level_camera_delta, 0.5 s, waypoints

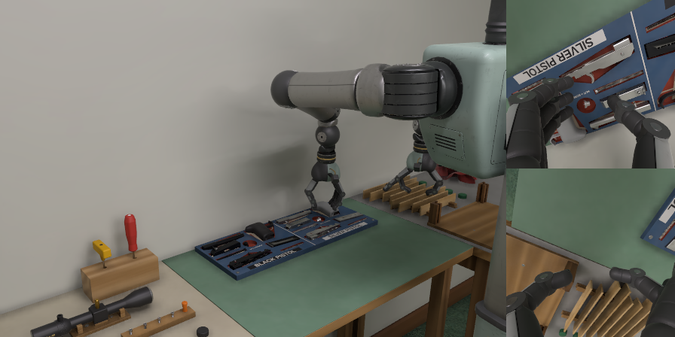R 539 605 1543, 0 100 0, -92 0 38, 44, tips 0 -31 129, 23 102 129, 0 30 131, -23 100 132. L 230 634 1533, -1 100 1, -99 0 -13, 45, tips 0 32 145, 23 -30 147, 0 -30 147, -23 -31 147. Base. Camera 739, 0 32 95, 100 0 0

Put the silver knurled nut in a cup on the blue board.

R550494431500500499506t500497501i500500500m500503501r500503497 L506467398499500499506t500503500i500497500m500497500r500498500 B500500500
